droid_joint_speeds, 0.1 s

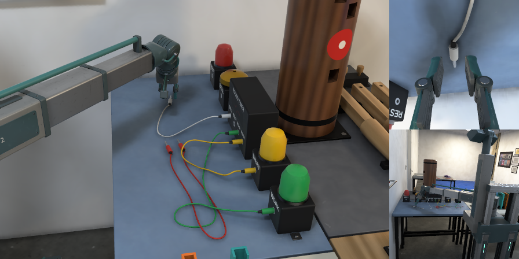R joints -47 87 177 177 14 -66 -34, 620 692 54, 8 42 -91, -98 20 0, 28. Torso joints 606. Base. Camera 470 -678 792, 15 83 -54, 99 -17 1

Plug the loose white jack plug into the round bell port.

[-0.04, -0.09, 0.027, 0.027, 0.00, 0.10, 0.01, 0.71, 0.000, 0.000, 0.000, 0.00]
